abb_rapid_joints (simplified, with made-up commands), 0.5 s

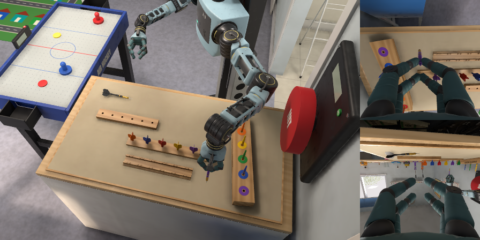R joints 7 45 -25 117 -76 39 30, 452 -51 121, 33 92 -19, -94 34 0, 15, tips 18 -16 131, 19 16 131, -19 16 131, -19 -16 131. L joints 82 98 -66 69 85 -102 119, 313 691 200, 5 4 -100, 86 -51 2, 0, tips 18 9 130, 19 -8 130, -19 -5 130, -19 6 130. Torso joints 642. Base. Camera 547 1124 1142, -16 -56 -81, -96 27 0
T_ROB_R: MoveAbsJ [7.4,44.7,-24.9,117.2,-76.2,38.9,30.0], v10, fine, tool0;
T_ROB_R: g_MoveTo 15.4;
T_ROB_R: Set_thumb [18.2,-15.7,131.3];
T_ROB_R: Set_index [18.6,15.9,131.3];
T_ROB_R: Set_middle [-18.6,16.4,131.4];
T_ROB_R: Set_ring [-18.6,-16.1,131.3];
T_ROB_L: MoveAbsJ [82.4,98.0,-66.4,68.6,84.6,-101.7,119.3], v10, fine, tool0;
T_ROB_L: g_MoveTo 0.3;
T_ROB_L: Set_thumb [18.5,8.6,130.3];
T_ROB_L: Set_index [18.6,-7.9,130.2];
T_ROB_L: Set_middle [-18.6,-4.9,129.9];
T_ROB_L: Set_ring [-18.6,5.5,129.9];
Set_torso [641.7];
Set_base [0.0,0.0,0.0];

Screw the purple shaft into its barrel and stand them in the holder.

T_ROB_R: MoveAbsJ [7.3,44.6,-24.9,117.0,-76.1,39.0,29.7], v10, fine, tool0;
T_ROB_R: g_MoveTo 15.5;
T_ROB_R: Set_thumb [18.2,-15.8,131.3];
T_ROB_R: Set_index [18.6,16.0,131.4];
T_ROB_R: Set_middle [-18.6,16.3,131.6];
T_ROB_R: Set_ring [-18.6,-16.1,131.5];
T_ROB_L: MoveAbsJ [90.3,99.9,-73.5,66.3,82.9,-101.9,131.5], v80, fine, tool0;
T_ROB_L: g_MoveTo 0.0;
T_ROB_L: Set_thumb [18.5,-4.7,123.7];
T_ROB_L: Set_index [18.6,13.3,118.9];
T_ROB_L: Set_middle [-18.6,14.0,118.7];
T_ROB_L: Set_ring [-18.6,-13.7,118.6];
Set_torso [643.4];
